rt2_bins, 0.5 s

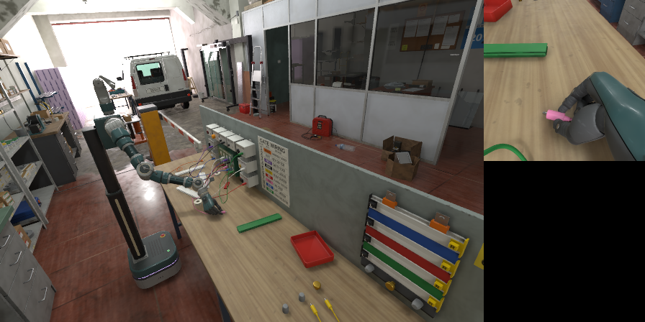R 463 -700 874, 53 -25 -81, -46 -89 -3, 2, tips 15 34 124, 16 59 126, 6 44 69, -10 40 61, -21 39 55. Base. Camera 87 -1814 1763, 40 80 -44, 86 -49 -11

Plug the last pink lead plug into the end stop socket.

0 124 137 173 121 125 124 255 129 129 128 128 128 129 128 128 124 128 129 125 128 129 126 128 128 128
